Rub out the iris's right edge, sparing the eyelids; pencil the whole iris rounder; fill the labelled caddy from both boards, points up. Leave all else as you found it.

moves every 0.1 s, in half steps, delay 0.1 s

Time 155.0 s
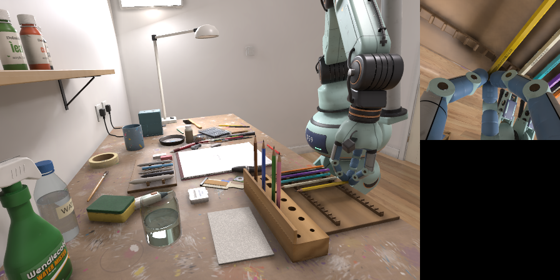C518 R581572382495599509470490595002t500489648i507505647m493504646e597454441

R501506502
R500508500
R500508500
R500506500
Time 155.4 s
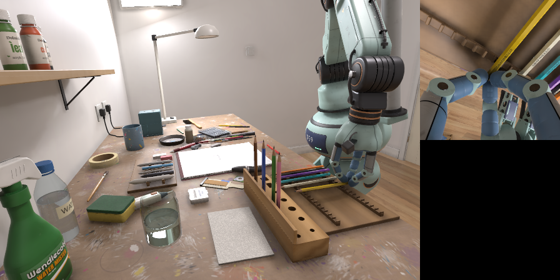C518 R581574382494599509472490595002t500489648i507505647m493504646e597454440

hold
hold
Ri498496497m504496497
Ri497495497m503497498
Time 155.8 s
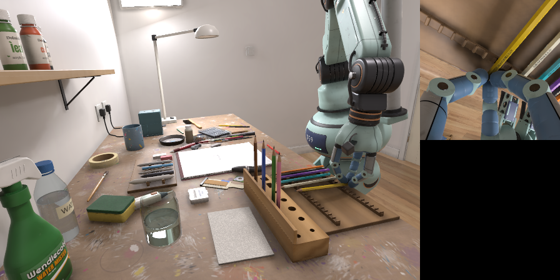C518 R581574382494599509472490595002t500489648i507505647m493504646e597454440

Rt500495499i500498498m496502500
Ri501500500
Rt500495499i501501500m496502500
Rt500495499i503502502m499501500
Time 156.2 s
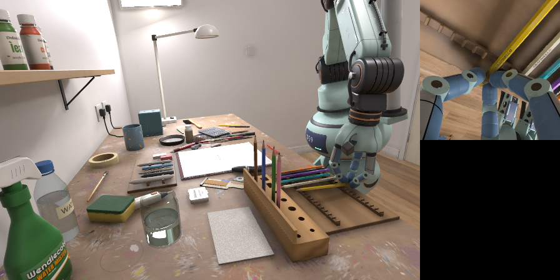C518 R581574382494599509472490595007t500484647i507505646m490505646e597454440

Rt500493500i501501501
Rt500496500i501501500
Rt500499500i501500500
Rt500502500
hold
Ri501500500
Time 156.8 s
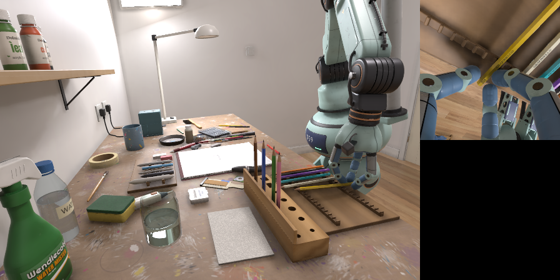C518 R581574382494599509472490595012t500480647i509506647m490506646e597454440

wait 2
R500486500
R495472498500502500500
R471470497501506502500
R445476495501512502500
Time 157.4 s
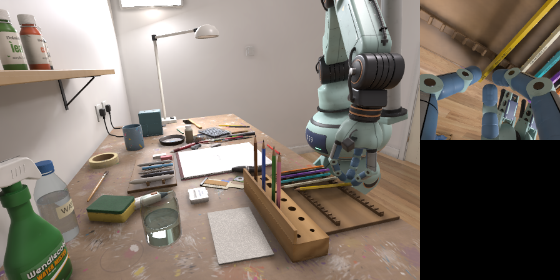C518 R580571382494599509472490596012t500480647i510506647m490506646e597453441

R425486490498516501500
R417494490499518503500
R435498494501514502500
R461500496501508502500
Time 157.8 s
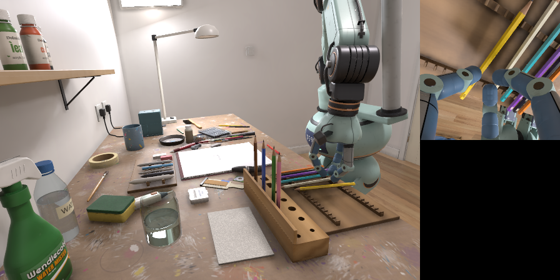C518 R565567380494599510483490598012t500480647i510506647m490506646e591456442

R481500499499504503500
hold
hold
R502500499500500500500
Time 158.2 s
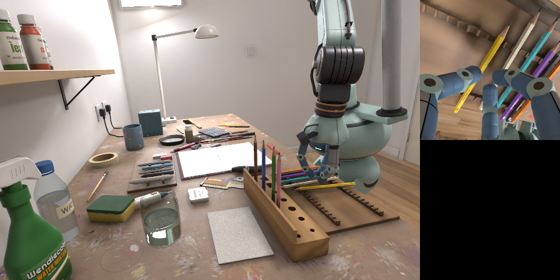C518 R560567380494599510487490599012t500480647i510506647m490506646e589457442

R502502499
R499514498501500497500
R498528496500502496500
R497530499
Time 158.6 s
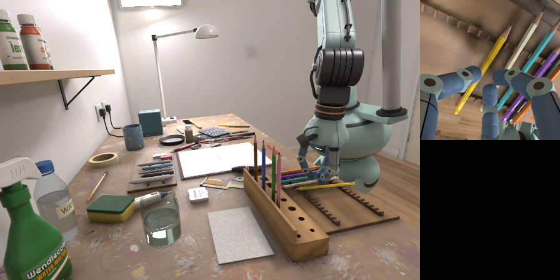C518 R560569380495599510487489599012t500480647i510506647m490506646e589458441

R498524501
R501516502
R500512500
hold
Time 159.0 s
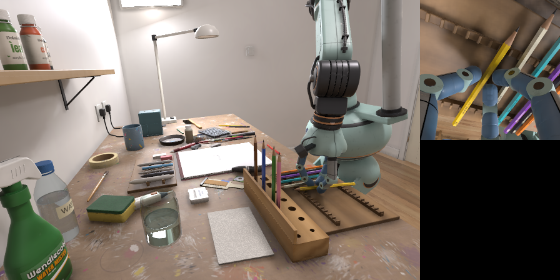C518 R560574380496599510488490599012t500480647i510506647m490506646e587461439

hold
hold
Rt500505501i495497499m505497499
Rt500508499
Rt500509498
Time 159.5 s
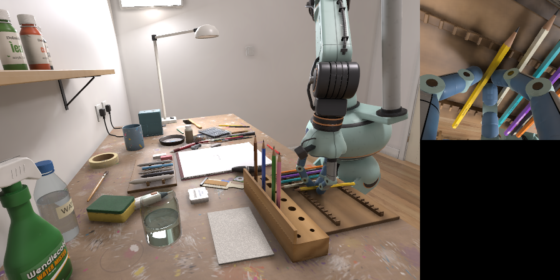C518 R560575380496599510488490599008t500483648i508505646m492505646e587462439

Rt500511496i497497498m504497498
Rt500511497i495495497m506495498
Ri494493495m505494497
Rt500509496i494491495m505493496
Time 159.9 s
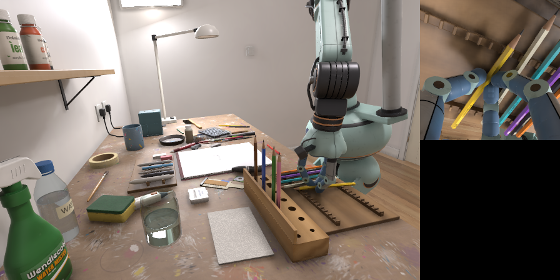C518 R560575380496599510488490599004t500487648i507506647m493506647e587462439

Ri495490495m506491495
Ri495489495m505490495
hold
hold
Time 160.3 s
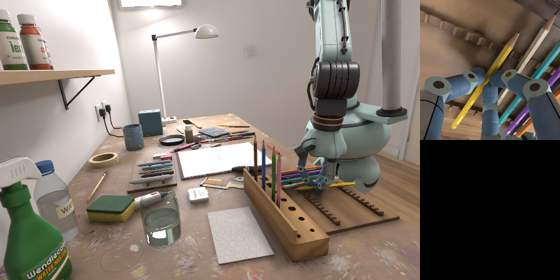C518 R560575380496599510488490599004t500486648i507504646m493504646e587462439

R500488500
R501474497497498499500
R497460490485496497500
R491450482469492494500
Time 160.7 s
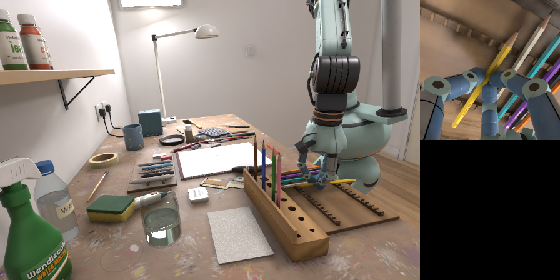C518 R560571379496600507487492599004t500485648i507503646m493503646e588460440

R486456474450488495500
R486466465437486502500
R485472463441488513500
R485476467450492522500
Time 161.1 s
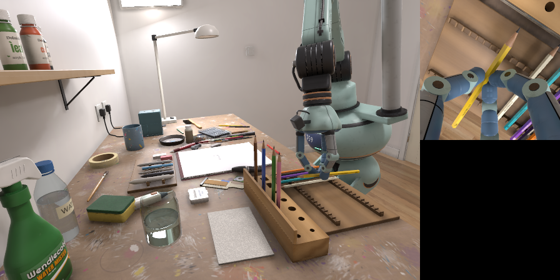C518 R557562371497595469478530593004t500485648i507503646m493503646e587449451

R488478465457494525500
R483476459459496542500
R479472452460500562500
R483472450472506571500
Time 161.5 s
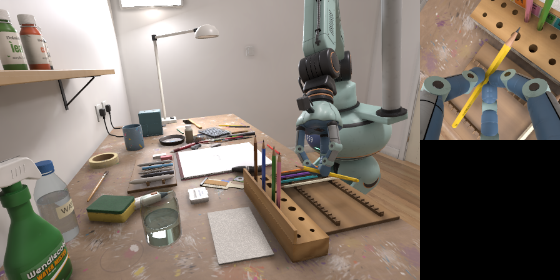C518 R553556362476576440462550578004t500485648i507503646m493503646e589445455

R481476456486512576500
R480480458497520579500
R481480456504526580500
R484480454510536578500
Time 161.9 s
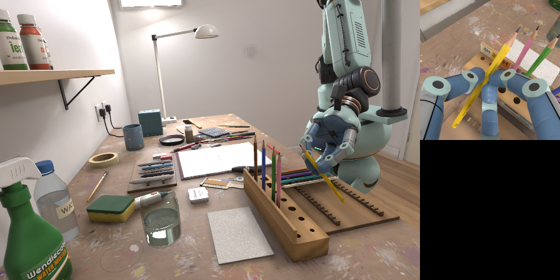C518 R547549352434545439447530579004t500485648i507503646m493503646e595451445

R487482455512544573500
R485488458508550562500
R479498461500550547500
R474510473498536530500
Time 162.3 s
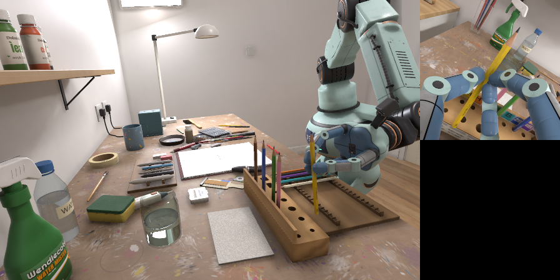C518 R541544343405509469469502595004t500485648i507503646m493503646e603472425

R476518485499514514500
R482512496
hold
R499500498500500500500
